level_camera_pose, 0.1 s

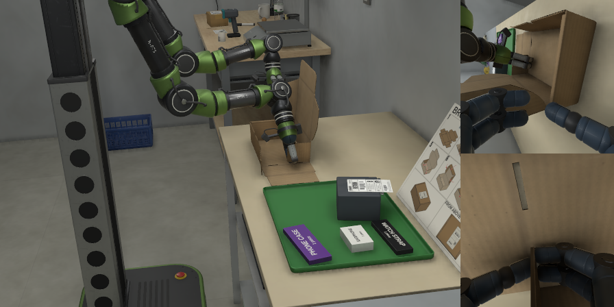R 169 768 1773, 19 98 4, -5 -3 100, 0, tips 0 -9 125, 12 4 126, -12 5 128. L 141 635 2052, 7 50 -86, -6 86 50, 15, tips 0 17 130, 12 -16 131, -12 -16 130. Base. Camera 1589, -2 38 93, 100 5 0
R542692693519598504495497600000t500500500i500500500m500500500 L535659763507550414494586550015t500500500i500500500m500500500 B500500500

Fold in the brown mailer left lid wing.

R542695693518598503495497600000t500511495i500492498m500491496 L535659763507554416494584553017t500502500i500499500m500499500
